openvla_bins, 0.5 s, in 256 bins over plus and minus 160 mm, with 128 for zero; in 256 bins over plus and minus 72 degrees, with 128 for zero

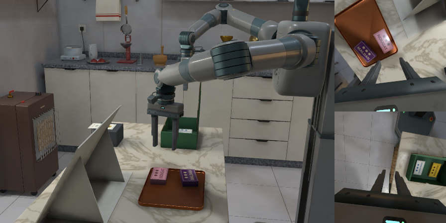R 97 -129 1878, -2 96 28, -11 27 -96, 35. L -10 126 1327, -2 96 28, -90 -14 40, 68. Base. Camera 595, 2 -96 -28

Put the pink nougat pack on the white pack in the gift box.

128 128 128 128 128 128 69 118 155 90 128 104 121 136 128 128 128
